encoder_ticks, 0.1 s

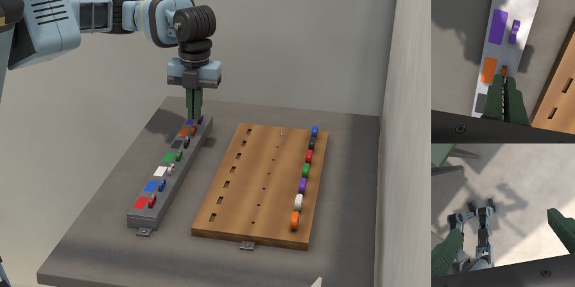R joints 28 127 27 123 -45 89 -138, 331 -320 332, 0 0 -100, 0 -100 0, 110. L joints -35 60 68 128 -99 100 -46, 246 533 76, -1 0 -100, 83 56 0, 4. Torso joints 400. Base. Camera 1327 -462 720, -64 63 -44, 70 72 1
2371,3493,2356,3451,1540,3064,477,110,1644,2729,2825,3502,919,3188,1519,4,400,0,0,2048

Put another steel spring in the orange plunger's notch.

2371,3493,2356,3451,1540,3064,477,110,1645,2730,2822,3503,918,3186,1521,0,400,0,0,2048
